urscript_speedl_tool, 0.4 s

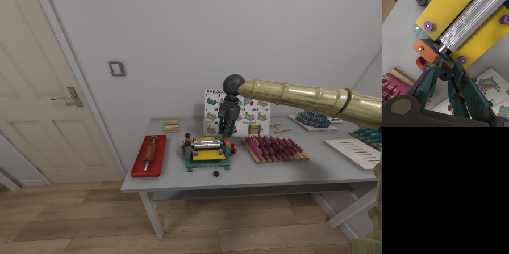R 174 374 522, 0 100 0, -51 0 86, 22. Base. Camera 511, 0 55 83, 100 0 0

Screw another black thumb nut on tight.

speedl(in_tool([0.000, 0.001, 0.001, 0.00, 0.00, 1.94]), a=5)
rq_move(255)
set_base([0.000, 0.000, 0.000])
